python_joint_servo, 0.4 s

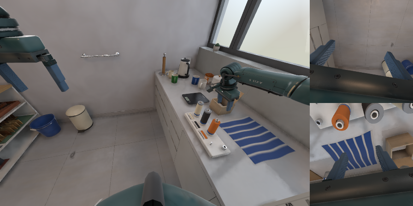R joints 97 47 -103 71 -99 88 -75, 566 -400 236, 5 -29 -96, 99 17 0, 62. L joints 143 61 -114 103 -61 108 -138, 379 316 461, 0 0 -100, 0 100 0, 110. Torso joints 466. Base. Camera 116 -1 606, 79 -1 -62, -1 -100 0
right.servo_j([1.691, 0.818, -1.795, 1.246, -1.733, 1.544, -1.307])
right.gripper.move(0.062)
left.servo_j([2.498, 1.065, -1.982, 1.802, -1.056, 1.877, -2.416])
left.gripper.move(0.110)
torso.move(0.466)
base.move(0.000, 0.000, 0.000)

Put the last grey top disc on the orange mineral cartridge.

right.servo_j([1.725, 0.817, -1.801, 1.193, -1.699, 1.652, -1.065])
left.servo_j([2.499, 1.064, -1.981, 1.800, -1.055, 1.879, -2.416])
